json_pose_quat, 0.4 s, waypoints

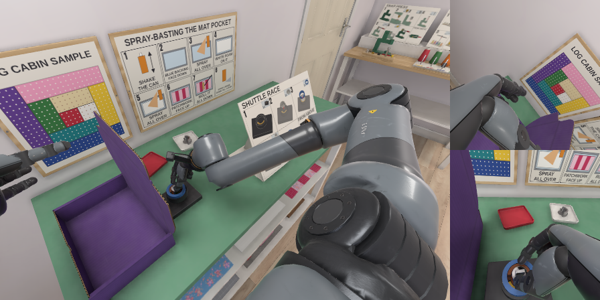R 525 -241 84, 7 46 -88, 88 -45 -16, 7, tips 17 30 124, 25 63 125, 6 44 75, -13 41 66. L 531 -6 350, 53 -78 -32, -66 -62 43, 96, tips 17 13 122, 29 -106 123, 6 -107 125, -18 -107 121. Base. Camera 111 -58 603, 54 -52 -66, -69 -72 0
{"right": {"position": [0.525, -0.241, 0.084], "rotation": [0.186, -0.837, -0.491, -0.152], "gripper": 0.007, "thumb": [0.017, 0.030, 0.124], "index": [0.025, 0.063, 0.125], "middle": [0.006, 0.044, 0.075], "ring": [-0.013, 0.041, 0.066]}, "left": {"position": [0.531, -0.006, 0.350], "rotation": [0.383, 0.788, -0.203, 0.438], "gripper": 0.096, "thumb": [0.017, 0.013, 0.122], "index": [0.029, -0.106, 0.123], "middle": [0.006, -0.107, 0.125], "ring": [-0.018, -0.107, 0.121]}, "base": [0.000, 0.000, 0.000]}

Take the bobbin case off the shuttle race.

{"right": {"gripper": 0.000, "thumb": [0.017, 0.037, 0.124], "index": [0.025, 0.056, 0.125], "middle": [0.006, 0.043, 0.075]}}
